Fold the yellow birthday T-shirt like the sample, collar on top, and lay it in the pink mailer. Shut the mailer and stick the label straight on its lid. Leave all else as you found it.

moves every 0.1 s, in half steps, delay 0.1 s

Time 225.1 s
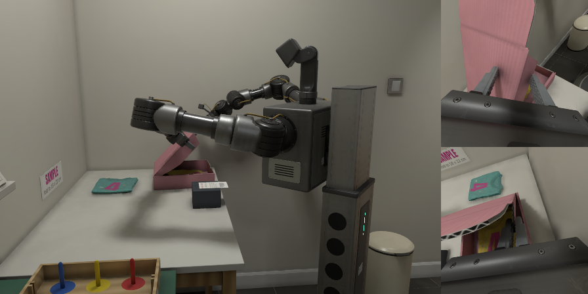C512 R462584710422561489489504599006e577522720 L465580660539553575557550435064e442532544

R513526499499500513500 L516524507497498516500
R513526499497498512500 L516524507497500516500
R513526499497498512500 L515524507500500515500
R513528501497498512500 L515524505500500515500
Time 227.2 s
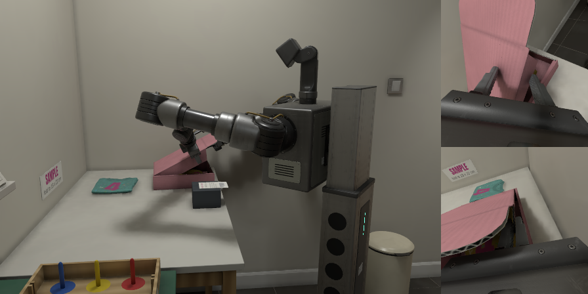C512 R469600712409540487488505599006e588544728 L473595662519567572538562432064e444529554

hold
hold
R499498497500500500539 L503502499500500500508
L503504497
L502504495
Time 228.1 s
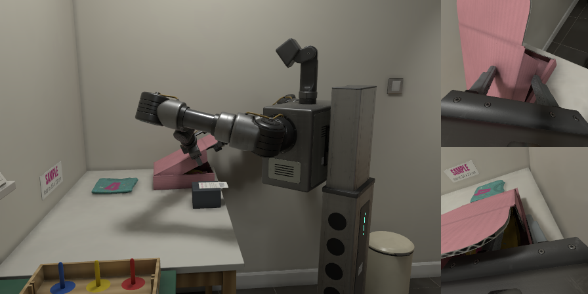C512 R469601711409539486488505599045e588545728 L474596660519567572538563432072e444529553

hold
hold
L500500500500500500500
hold
R521490503 L501502498504498500500
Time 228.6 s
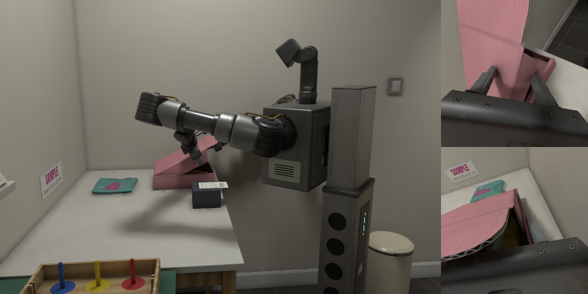C512 R469600711409539487488505599045e588545728 L474597660519567572538563432072e444530553

R558474508 L503502497513494501500
R589462512e590472514 L507502494519490502500
R602456513e611480513 L511500494521490503500
R603456514e618492507 L510500493521490503500
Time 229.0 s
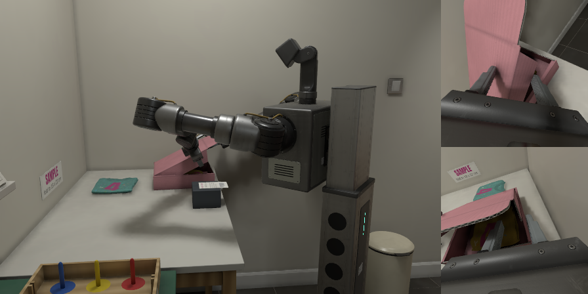C512 R481595713409539487488505599045e598542730 L475597659515560579541569440072e443533550

R603456516 L507500494521490503500
R577458504495504498500 L505502498521490503500
R534460483484512491500 L506500501516492503500
R498462466478518486500 L505500504514496502500
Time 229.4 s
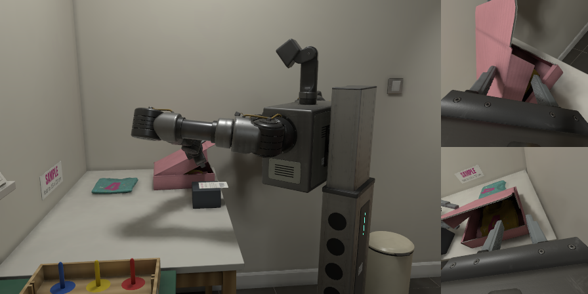C512 R499586714409540488492510599045e621539730 L477597659507548587543578454072e441543545

R482462461476520485500 L502500505513496501500
R482462461476522485500 L502500505513496501500
R487462461473522486500 L504498506512494503500
R488460459473522486500 L505500504512494503500e501526503
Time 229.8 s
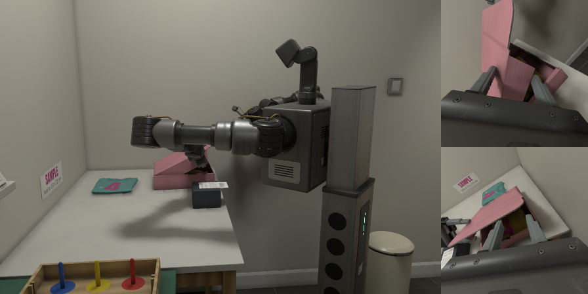C512 R496578706412548494508527596045e615530729 L477597660504540591543582462072e441549545

R488462459473522486500 L505500504513494501500
R486462458474522484500 L505500504513494501500
R487464461476522485500 L503500503513494501500
R487470461474524484500e452438474 L503500503
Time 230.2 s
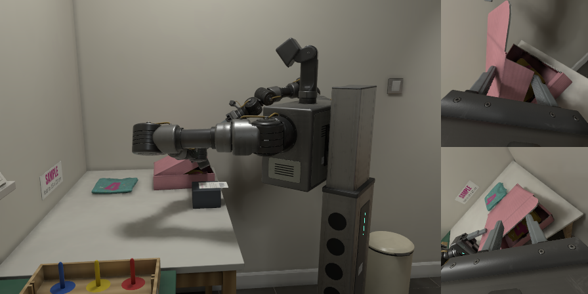C512 R493571698417556498525541587045e606519726 L478597661500533595543585471072e441555545

R488488459473524486500e451448473 L501500503504498500500
R488502457473524486500e448456474 L500500500502500501500
R488508457472524485500 L500500500
R488508457472524483500
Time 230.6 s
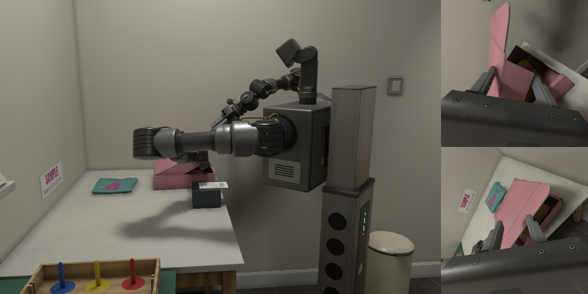C512 R491570690423564500543553573045e596510721 L478597661499531595543586473072e441557545

R488508457472524483500
R488508457472522485500
R488508457472524485500
R490508458472524485500
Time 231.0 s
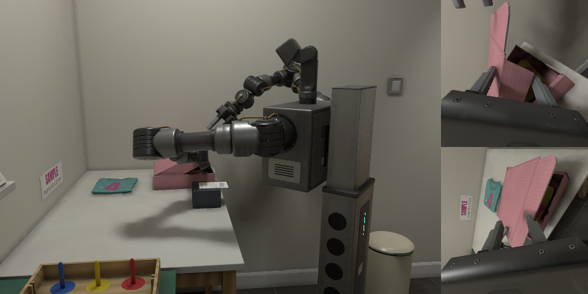C512 R489571683429571499558559556045e589506717 L478597661499531595543586473072e441557545

R491506456474524484500
R489506456472524483500
R489506456472522485500e462484472
R489506456472522485500e463488475
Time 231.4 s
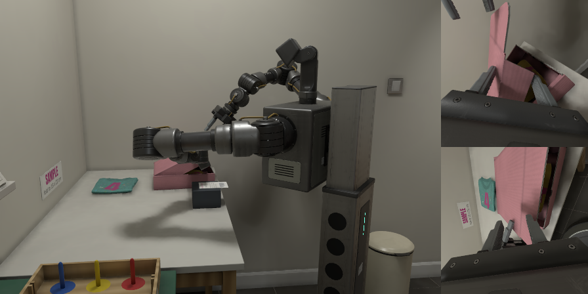C512 R486573673438578495574560531045e578502711 L478597661499531595543586473072e441557545

R489506456473524486500
R491504465479520488500
R496502480488510492500
hold
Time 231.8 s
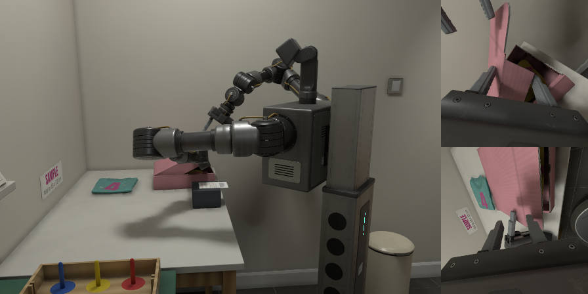C512 R484574667443582491581557513045e573501708 L478597661499531595543586473072e441557545

hold
hold
L500500500500500500497
L500500500500500500497
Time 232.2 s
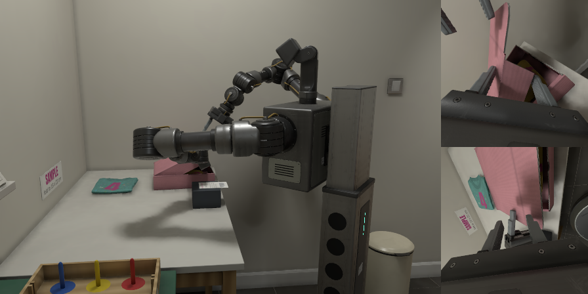C512 R485574666444582491581557512045e572501708 L478597661499531595543586473072e441557545

L500500500500500500497
L500500500500500500497
hold
R500500500 L501500498500500500497
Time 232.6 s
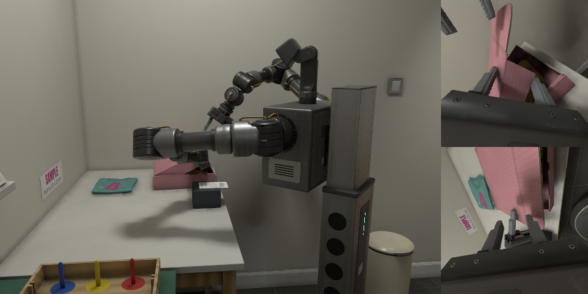C512 R485574666444582491581557513045e572501708 L478597661499531595543586473066e441557545

hold
L500500500500500500497
R500500500
L500500500500500500497
L500500500500500500497
L500500500498500499497
L500500500498500499497
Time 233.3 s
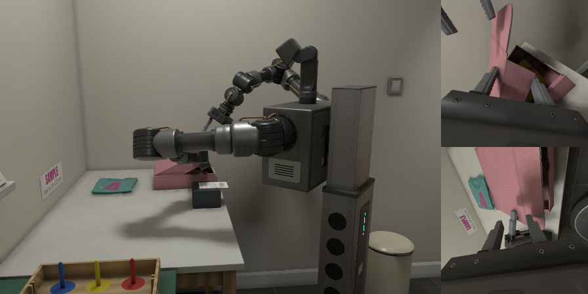C512 R485574666444582491581557513045e572501708 L478597661499530595543586473064e441557544

hold
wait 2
R491502496501500503525
R485508495
R493518497500500504500
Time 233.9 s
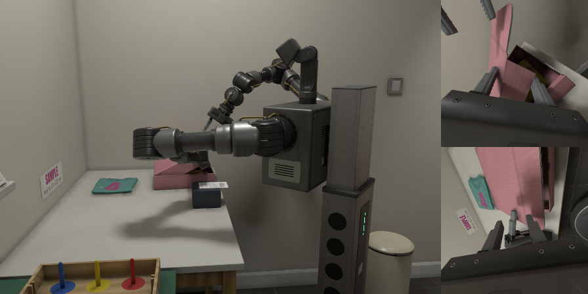C512 R484574666443582491581557513045e572501707 L478597661499530595543586473064e441557545

R506526501499500506500
R514526502499500508500
R514524504499500508500
R510526502499500508500
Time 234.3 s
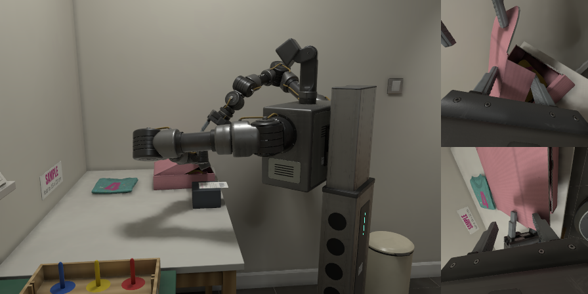C512 R484578666439579491578562512069e572505710 L478598661499531595543586473065e441558545

R506526501499500508500
R504528500499500508500 L498492499501500498500
R501526498499500508500 L502490501501500498497
R499526497499500508500 L502490501501500498497
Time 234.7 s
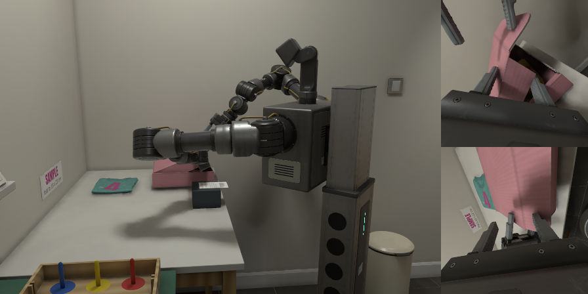C512 R485581666434575490574566512069e573510713 L478598661499532595542586472064e441557545

R495526498499500508500 L501490503503500497497
R493526497499498508500 L501492503503500497497
R491524496498498510500e498528510 L501494503502498496497
R490522498498500510500 L502492501501498498497
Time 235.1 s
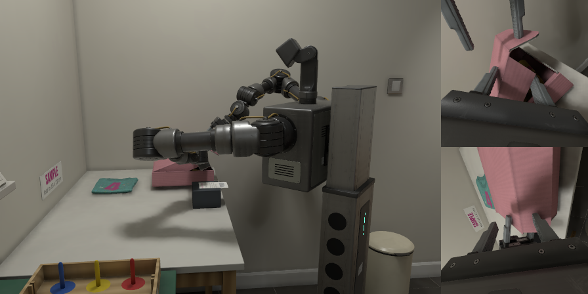C512 R484585666430571490570570511069e573514715 L478598661499531595542586472064e441557545

R488522497499500508500 L504492502501500498497
R486520496499500508500 L504492502502500496497
R484520497498500510500 L504492502502500496497
R480516495497500512500
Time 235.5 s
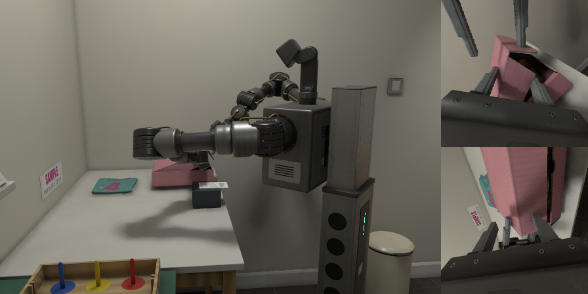C512 R482587666427567489567574511070e572517716 L478598661498532595542586472063e441557545

R477508496498500514500 L506500501501502498497
R478502495498500514500 L506500501501502498497
R480500495498500514500 L505502498498502499497
R486500498 L507502499498502499497
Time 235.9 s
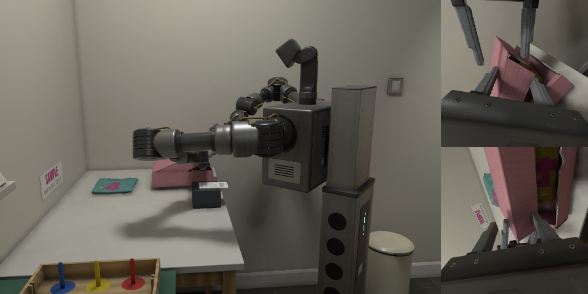C512 R479589665422562488561578510071e572523718 L477597661498530595543586474063e441558544

L506502501498502499497
hold
hold
R489500500498500504500
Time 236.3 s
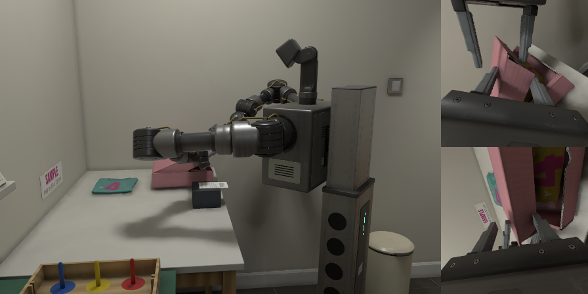C512 R478590665420559488559581509071e572526719 L477597661497530595543586474062e441557545

R483502499499500506500 L507504499
R481502498499502508500
R484500497499500508500
R484496497499500508500
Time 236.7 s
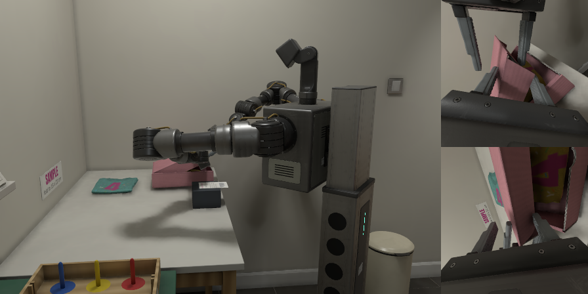C512 R476590665419557488557582509071e571528719 L477597661497530595543586474063e441558545

R486496498
R490496498500500504500
hold
hold
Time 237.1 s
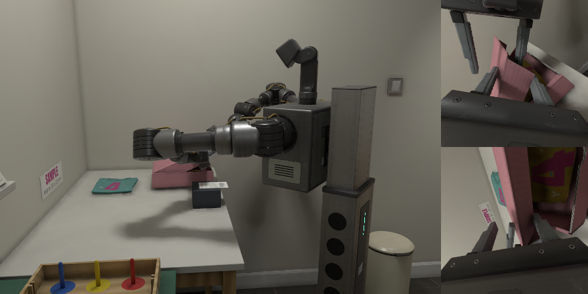C512 R474590665417555488554584508071e570529719 L477597661497530595543586474062e441558545

R492496499498500504500
R487494499499500506500
R486494498499500508500
R486492498499500508500
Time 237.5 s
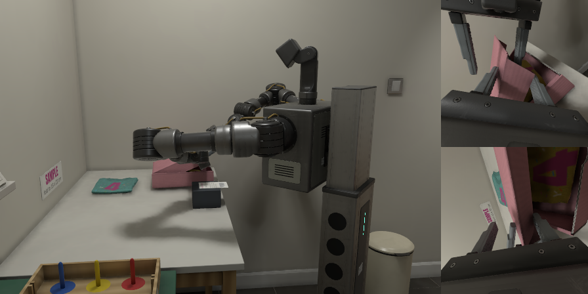C512 R473589665416553488553585508071e570530719 L477597661497530595543586474062e441558545

R487492499
R488492497499500506500
L505504498498504499500
R496498498
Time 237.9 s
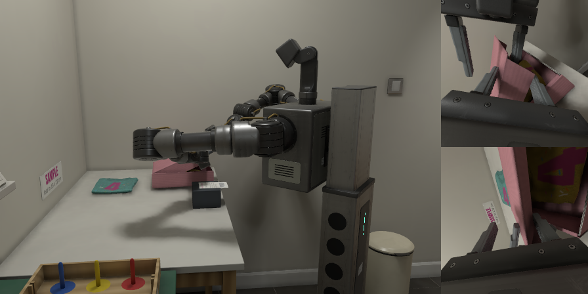C512 R471588664415551488551586508071e569531719 L477597661497530595543586474062e441558545

R506502501499498497500
R517508501500498491500
R525506503502500486500
R529504504504500482500
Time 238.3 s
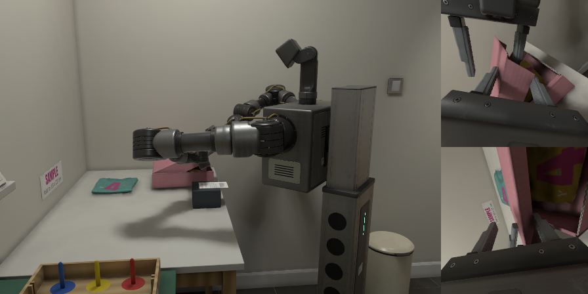C512 R472590664416553487552585508071e570531719 L477597661498530595543586474062e441558544

R527500503504500482500 L503504499
R524498504504500482500
R518494504504500482500
R514494504503500484500e495458482
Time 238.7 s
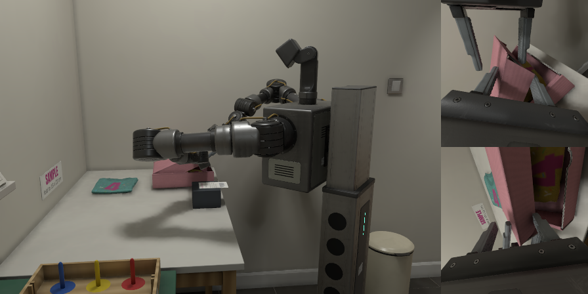C512 R478590665423563489562578510071e570524718 L478597661498530595543586474063e441558544

R506496501
hold
hold
R500500500500500500500
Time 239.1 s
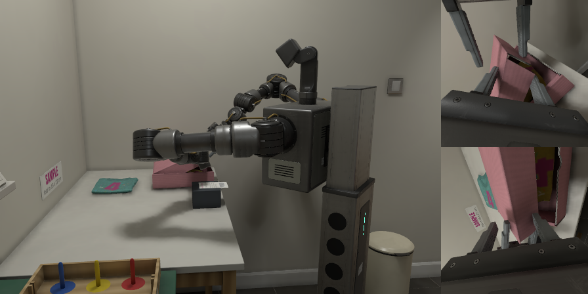C512 R480589665428569489568573511070e570518715 L478597661498530595543586474063e441558544

R500500500
hold
hold
hold
R497482512499500497500 L502500501498502499516
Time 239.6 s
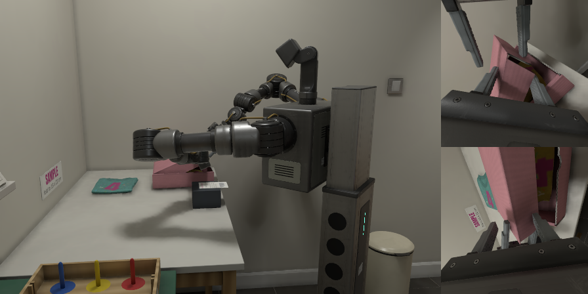C512 R480589665428569490568572511070e569518715 L478597661498530595543586474063e441558544

R494464524500500496500 L502500496
R493452530501500494500 L502494477
R494454528501500494500 L501484454
R492454527501500494500 L500480441
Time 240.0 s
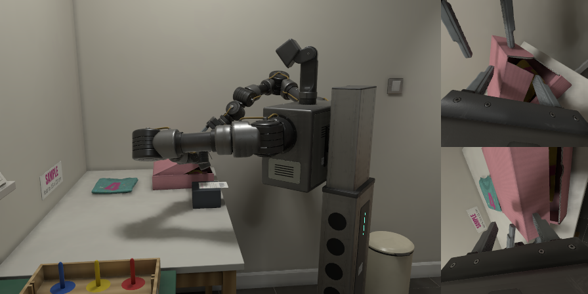C512 R479583670431571489571570511070e572515715 L478596658499531595543586473079e441558543

R489458530501500492500 L498482442498500499500e495474443
R470482537503500488500 L482486457489502504500
R448506542504500486500 L466490474478504510500
R433524546503500484500e441506467 L453496483471506511500
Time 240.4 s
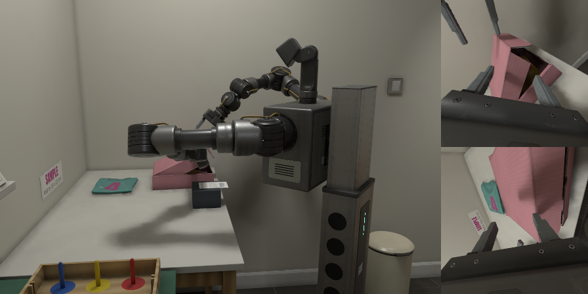C512 R475577676436576490575565512070e573510714 L476593648499534594541586469079e440552533

R434526545503500484500 L451496482468506512500
R464534530502500490500 L452494480470506513500
R499542513 L454492479470506513500
R517542506500502500500 L454494481470506513500
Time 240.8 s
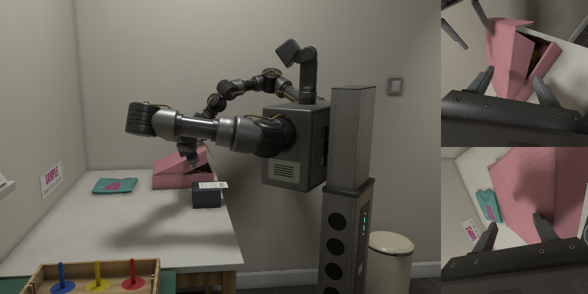C512 R465584684443582491581558513070e563513709 L465592644499555584531580448079e441532531

R516536503 L454494481470506513500
R512534503 L452494480470506513500e518436515
R510532502 L451494478468506512500
R508532501 L453492479470506513500
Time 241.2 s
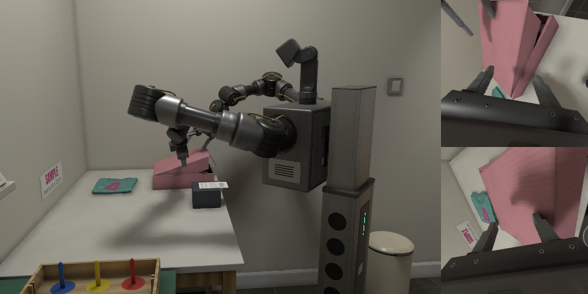C512 R467591684443581492581558512070e563517711 L456591640497571571522569431079e445520533

R508532501 L454492479470506513500
R506532501 L454494481470506513500
R506530501 L454494479471504511500
R504520500 L471494487481502507500
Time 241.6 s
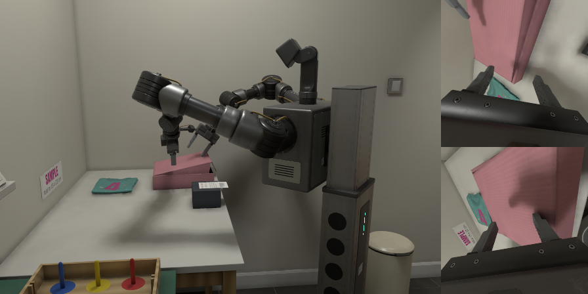C512 R469596684443582492581558512070e563520712 L448589636494582557514557419079e447513537

L489496495
hold
hold
hold
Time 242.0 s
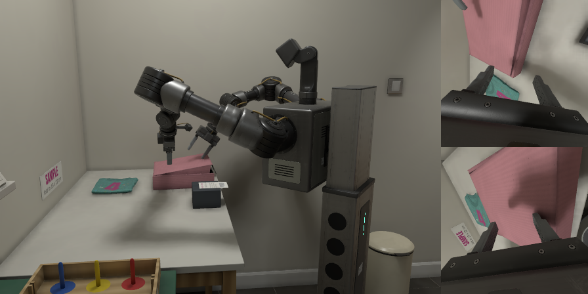C512 R469598684443582492581558512070e563522713 L445589635492585552513553416079e449510539

R515482496499500506515e521486507 L471518520504500502497
R531464490499500513500 L443534538506500501497
R539452487498500514500 L428544548506500501500
R542460486497498516500 L429540551508500501497e489542539
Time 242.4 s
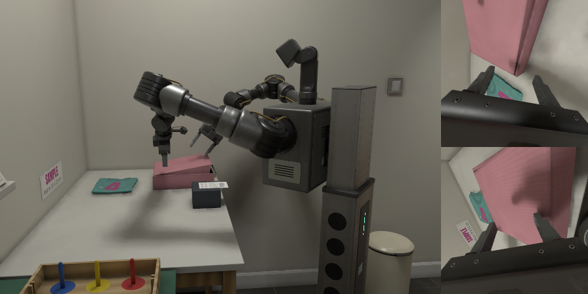C512 R473594683438578492577562512081e567520715 L438593640492584554513555417076e447514542

R558482484496498523500 L427542550508500501497e492542542
R577510480495500531500 L427542550508500501497
R589528477492500536500 L427544550508500501497
R585530477494498537500 L433542551507498503497
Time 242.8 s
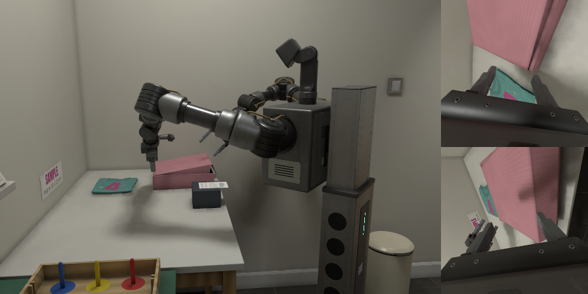C512 R488592679424564489563577510085e586527725 L422603651492581559512559420070e445526553

R557532480496500529500 L459544543505498502497
R523534482497500521500 L485546533504500502497
R503538484497500516500e516572509 L502548525502500501497
R499540487498498514500e516576507 L505550524502500501497
